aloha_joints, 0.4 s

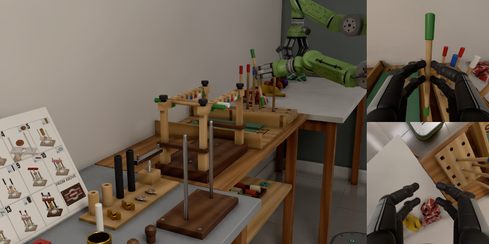R joints 21 -6 82 38 120 151 42, 503 -348 1037, 1 3 -100, 56 83 4, 33, tips 18 -25 147, 18 25 147, -18 24 146, -18 -25 147. L joints -35 -25 36 86 120 38 -47, 571 -21 1004, 96 -16 -24, -16 -99 2, 6, tips 18 12 146, 18 -11 146, -18 -11 146, -18 12 147. Torso joints 785. Base. Camera -85 1771 1301, 48 -84 -26, -87 -49 -2
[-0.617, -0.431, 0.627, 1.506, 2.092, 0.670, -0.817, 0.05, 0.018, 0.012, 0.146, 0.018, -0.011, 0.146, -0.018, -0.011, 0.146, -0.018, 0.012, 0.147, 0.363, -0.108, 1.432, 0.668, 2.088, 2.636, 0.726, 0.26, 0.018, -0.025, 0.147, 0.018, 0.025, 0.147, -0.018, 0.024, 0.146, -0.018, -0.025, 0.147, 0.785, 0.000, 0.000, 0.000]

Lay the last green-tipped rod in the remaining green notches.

[-0.350, -0.480, 0.864, 1.581, 2.575, 1.128, -1.549, 0.00, 0.018, 0.000, 0.141, 0.018, 0.008, 0.138, -0.018, 0.007, 0.138, -0.018, -0.008, 0.137, 0.363, -0.108, 1.418, 0.679, 2.095, 2.627, 0.735, 0.26, 0.018, -0.025, 0.146, 0.018, 0.025, 0.147, -0.018, 0.023, 0.147, -0.018, -0.024, 0.147, 0.788, 0.000, 0.000, 0.000]
